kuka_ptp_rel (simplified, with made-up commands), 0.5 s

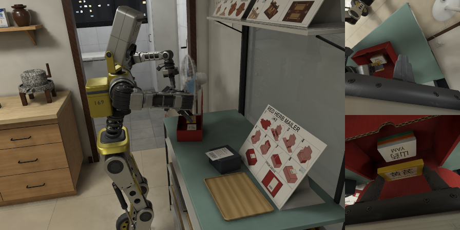R joints 77 -5 -99 92 43 -100 115, 431 74 105, 59 -17 -79, 28 96 0, 86. L joints 118 78 -108 116 104 -85 -11, 384 314 237, 10 -17 -98, 76 65 -4, 0. Torso joints 463. Base. Camera 51 -1357 754, 17 90 -39, 98 -21 -6

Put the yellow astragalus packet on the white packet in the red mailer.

R: PTP_REL {A1 -4.58, A2 -0.56, A3 -3.69, A4 -3.71, A5 -4.50, A6 3.79, A7 1.29}
R: GRIP(99.1)
